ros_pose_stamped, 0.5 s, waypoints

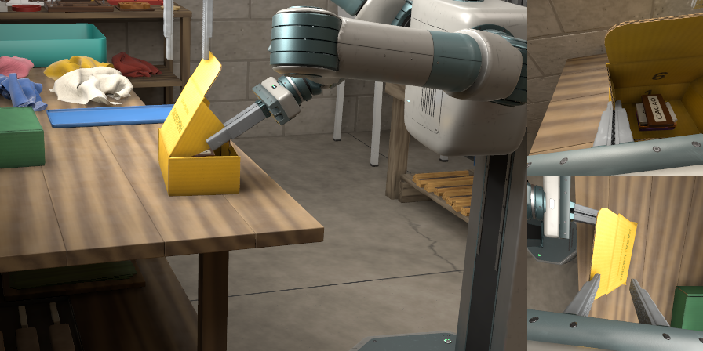R 604 -59 246, 0 0 -100, 100 1 0, 60. L 570 75 102, 84 3 -55, 6 -100 3, 2. Base. Camera 816 1655 549, -20 -93 -30, -98 20 3
right_pose: {position: {x: 0.6035, y: -0.0593, z: 0.2462}, orientation: {x: 0.704, y: 0.710, z: 0.001, w: 0.001}}
right_gripper: {position: 0.0596}
left_pose: {position: {x: 0.5700, y: 0.0755, z: 0.1022}, orientation: {x: 0.879, y: 0.033, z: 0.476, w: 0.000}}
left_gripper: {position: 0.0022}
base: {forward: 0.0000, left: 0.0000, turn_left: 0.000}

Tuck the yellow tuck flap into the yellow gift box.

right_pose: {position: {x: 0.5784, y: -0.0523, z: 0.1992}, orientation: {x: 0.704, y: 0.710, z: -0.003, w: -0.004}}
right_gripper: {position: 0.0635}
left_pose: {position: {x: 0.5707, y: 0.0756, z: 0.1014}, orientation: {x: 0.879, y: 0.034, z: 0.476, w: -0.003}}
left_gripper: {position: 0.0000}
